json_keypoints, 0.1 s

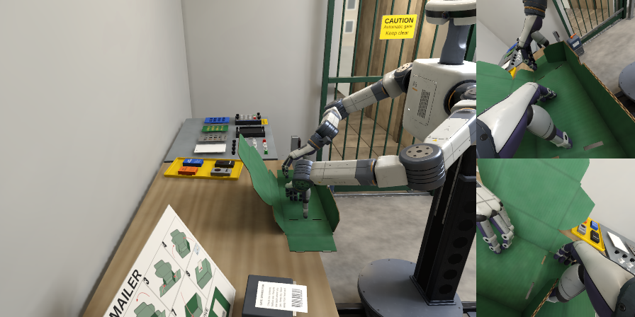R 560 -34 890, 11 22 -97, 99 -6 9, 66, tips 14 6 124, 21 87 125, 4 87 125, -13 87 122, -27 88 109. L 571 155 866, -6 -3 -100, -5 100 -3, 93, tips 15 8 124, 21 -98 127, 4 -102 125, -13 -102 122, -28 -101 104. Base. Camera 787 1167 1528, 1 -91 -42, -100 0 -3
{"right": {"points": [547.6, -60.3, 1006.8, 517.5, -31.5, 886.3, 603.0, -36.7, 894.4], "thumb": [13.9, 5.6, 124.5], "index": [20.7, 86.8, 125.3], "middle": [3.7, 86.5, 125.2], "ring": [-12.8, 87.5, 121.7], "little": [-27.2, 87.9, 108.9]}, "left": {"points": [577.8, 159.2, 986.0, 568.1, 211.5, 864.6, 573.2, 98.9, 868.0], "thumb": [14.9, 7.9, 124.3], "index": [20.7, -98.0, 126.6], "middle": [3.9, -101.6, 125.1], "ring": [-12.5, -101.9, 121.6], "little": [-28.2, -101.3, 104.0]}, "base": [0.0, 0.0, 0.000]}

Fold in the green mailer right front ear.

{"right": {"points": [559.7, -26.5, 1007.5, 521.9, 0.4, 889.2, 605.6, -3.1, 891.3], "thumb": [14.8, 7.8, 124.5], "little": [-27.2, 88.0, 108.9]}, "left": {"points": [577.6, 160.5, 978.6, 566.7, 213.3, 858.1, 571.4, 103.2, 859.8], "thumb": [14.1, 7.1, 124.7], "index": [21.4, -100.8, 125.5], "middle": [4.8, -97.5, 127.1], "little": [-28.2, -101.4, 104.2]}, "base": [0.2, 0.0, 0.000]}
